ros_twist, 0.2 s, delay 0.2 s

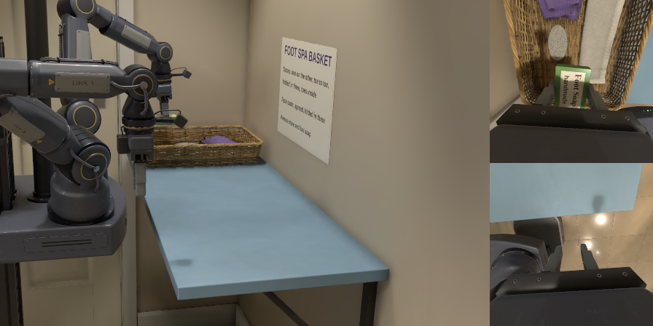R 179 -360 143, 0 0 -100, 0 -100 0, 36. L 349 425 135, 8 -1 -100, -3 -100 1, 58. Base. Camera 49 -1615 538, 27 93 -26, 96 -27 4

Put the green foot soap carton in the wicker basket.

right_twist: {linear: {x: 0.000, y: 0.000, z: 0.000}, angular: {x: 0.00, y: 0.00, z: 0.00}}
right_gripper: {position: 0.036}
left_twist: {linear: {x: -0.012, y: 0.019, z: -0.193}, angular: {x: 0.00, y: 0.00, z: 0.00}}
left_gripper: {position: 0.055}
cmd_vel: {linear: {x: 0.000, y: 0.000}, angular: {z: 0.00}}
